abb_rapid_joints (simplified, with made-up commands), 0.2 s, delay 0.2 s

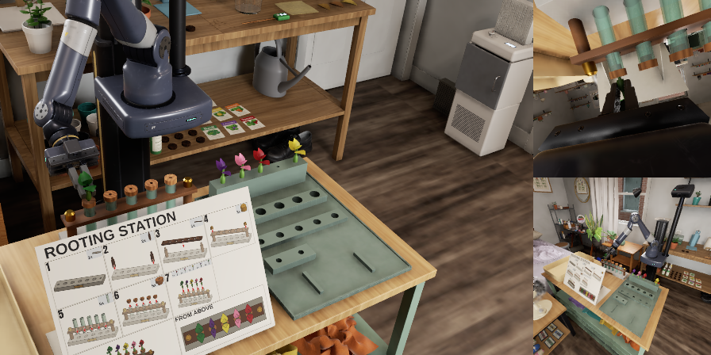R joints 53 48 93 -75 -51 41, 532 -347 150, 93 1 -38, -1 100 0, 11. Torso joints 477. Base. Camera 1667 -667 1019, -67 47 -58, 52 85 8
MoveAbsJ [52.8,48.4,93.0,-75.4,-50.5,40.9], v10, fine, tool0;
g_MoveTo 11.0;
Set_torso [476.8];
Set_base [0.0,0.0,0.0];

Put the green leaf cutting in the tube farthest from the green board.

MoveAbsJ [52.7,49.1,93.0,-74.7,-50.4,39.7], v20, fine, tool0;
g_MoveTo 0.3;
